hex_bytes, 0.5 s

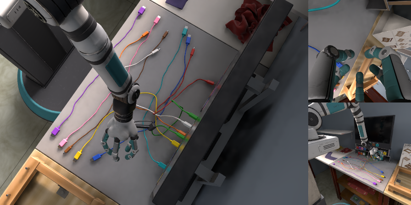R -112 1141 82, -12 72 -69, -77 -51 -39, 46, tips 0 -31 146, 29 -10 146, 18 25 147, -18 25 147, -29 -10 146. Base. Camera 1274, 1 98 22, 100 -1 0

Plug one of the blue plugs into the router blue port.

6DD8CC86B62E517AFFB68800800800800800800800800800800800800800800800800800800
